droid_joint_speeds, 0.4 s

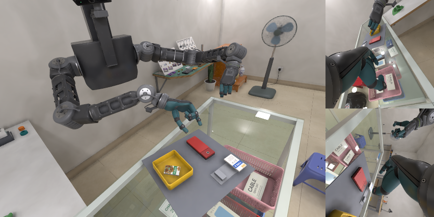R joints 64 8 -66 83 35 -46 -40, 652 147 91, 82 4 -57, -5 100 0, 35, tips 15 12 124, 15 81 126, 7 43 74, -10 40 66. L joints 46 66 -30 83 100 -84 -52, 544 436 86, 0 0 -100, -49 87 0, 24, tips 16 -20 106, 17 -74 108, 6 -44 74, -10 -40 66. Torso joints 337. Base. Camera 1022 -153 475, -76 37 -53, 49 87 -10

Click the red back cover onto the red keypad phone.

done
